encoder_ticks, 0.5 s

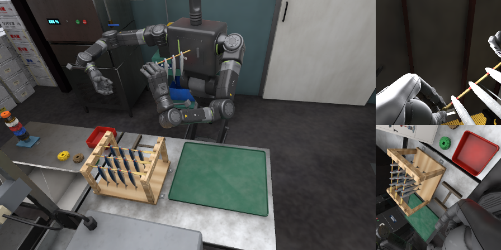R joints 70 75 -69 96 139 -63 84, 448 -253 308, -4 100 5, 38 7 -92, 16, tips 15 25 124, 16 69 126, 6 43 74, -10 40 66, -22 40 59. L joints 50 10 -27 73 -12 77 98, 437 24 469, -40 -89 22, 6 -27 -96, 0, tips 16 -39 124, 22 -53 126, 4 -51 125, -12 -49 121, -27 -49 109. Torso joints 381. Base. Camera 1031 566 876, -61 -40 -68, -49 87 -7
2840,2900,1264,3140,3624,1330,2999,16,15,25,124,16,69,126,6,43,74,-10,40,66,-22,40,59,2620,2167,1743,2876,1914,2925,3168,0,16,-39,124,22,-53,126,4,-51,125,-12,-49,121,-27,-49,109,381,0,0,2048

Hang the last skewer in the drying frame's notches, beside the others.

2839,2901,1265,3138,3626,1329,2996,16,15,25,124,15,68,126,6,43,74,-10,40,66,-21,40,58,2620,2166,1742,2877,1912,2922,3168,0,16,-62,114,20,-41,121,5,-44,122,-11,-44,119,-27,-49,109,381,1,-9,2045
